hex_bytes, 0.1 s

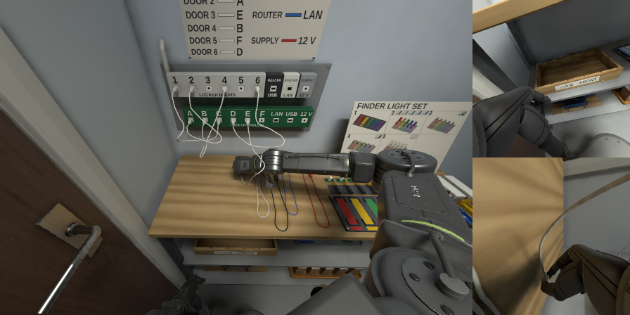R 16 475 489, -5 71 71, -100 0 -7, 2, tips 13 28 104, 13 47 105, 6 37 54, -8 34 49, -18 33 44. L -103 665 102, 39 92 -8, 28 -20 -94, 81, tips 13 10 103, 18 -89 104, 3 -90 105, -11 -90 102, -24 -88 86. Base. Head -24 40. Camera 1326, 0 64 76, 100 0 0

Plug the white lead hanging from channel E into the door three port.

7BB6EE7EC8187FD818FFF800800800800800800800800800800800800800800800800800800800800800000800800800800800800800800800800800800800800800800800800800800
